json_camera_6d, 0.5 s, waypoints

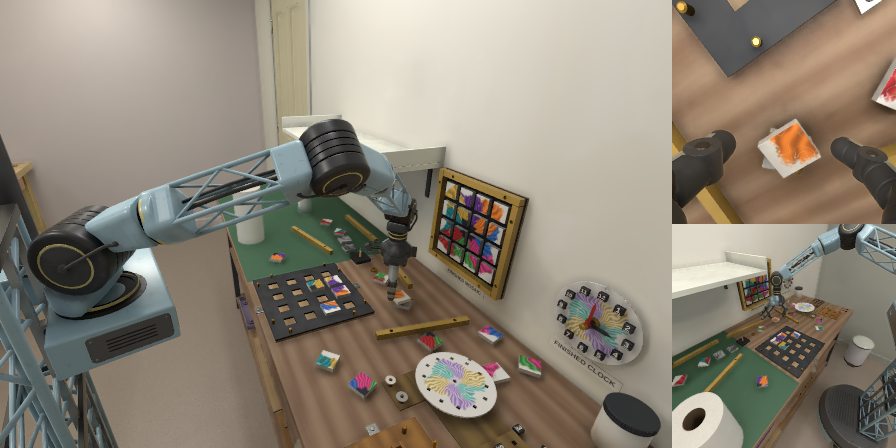R 193 206 1186, -2 90 43, 22 -41 88, 83, tips 0 -55 176, 30 121 160, 0 52 178, -30 124 157. Base. Camera 1734, 1 -91 -42
{"arm": {"position": [0.193, 0.206, 1.186], "rotation": [-0.975, -0.110, 0.193, 0.221, -0.412, 0.884], "gripper": 0.083, "thumb": [0.000, -0.055, 0.176], "index": [0.030, 0.121, 0.160], "middle": [0.000, 0.052, 0.178], "ring": [-0.030, 0.124, 0.157]}, "base": [0.000, 0.000, 0.000]}

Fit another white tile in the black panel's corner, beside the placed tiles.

{"arm": {"position": [0.223, 0.209, 1.190], "rotation": [-0.936, -0.159, 0.314, 0.352, -0.393, 0.850], "gripper": 0.085, "thumb": [0.000, -0.056, 0.176], "index": [0.030, 0.125, 0.156], "middle": [0.000, 0.053, 0.178], "ring": [-0.030, 0.124, 0.157]}, "base": [0.000, 0.000, 0.000]}
